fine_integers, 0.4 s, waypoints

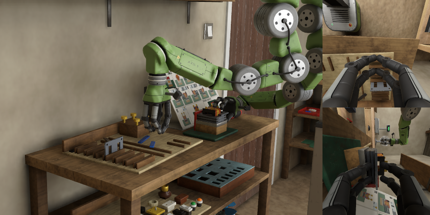R 411 -42 87, 0 100 -2, 0 2 100, 18, tips 18 -17 146, 18 17 146, -18 17 146, -18 -17 146. L 335 500 136, 0 0 -100, -1 100 0, 0, tips 19 7 145, 18 -6 146, -18 -7 146, -18 6 146. Base. Camera -525 1643 536, 58 -78 -22, -80 -60 2
41117,-4153,8692,-39,22437,21966,1820,1831,-1740,14599,1842,1680,14635,-1842,1652,14627,-1842,-1652,14626,33549,49972,13646,113,-31373,49,0,1859,717,14536,1842,-581,14618,-1842,-665,14587,-1842,627,14570,0,0,0

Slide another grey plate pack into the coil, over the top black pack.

41131,-4530,8718,-18,22696,21718,2308,1831,-1988,14626,1842,1943,14629,-1842,1914,14660,-1842,-1892,14705,33552,49976,13642,114,-31372,55,53,1859,471,14420,1842,-217,14494,-1842,-357,14398,-1842,246,14442,-5,-4,-3
